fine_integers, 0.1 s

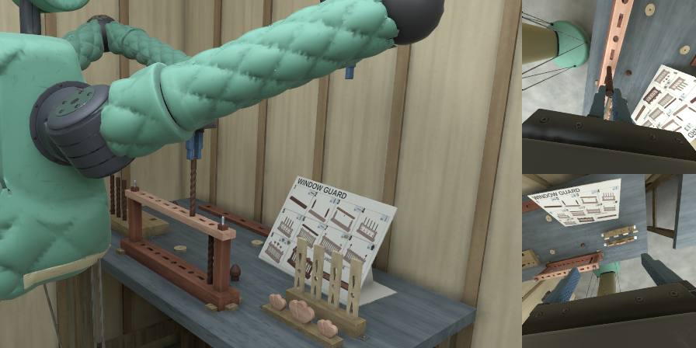R 707 -219 623, 0 0 -100, 0 -100 0, 110. L 505 70 383, 0 0 -100, 100 0 0, 14. Base. Camera -319 -1099 666, 66 72 -22, 74 -67 5
70710,-21863,62264,31406,-13,-34,11000,50497,7049,38347,-22152,-22246,31,1396,0,0,0

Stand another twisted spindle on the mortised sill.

70713,-21866,62265,31400,-14,-20,11000,50400,7078,34881,-22182,-22275,-12,6,-3,6,3
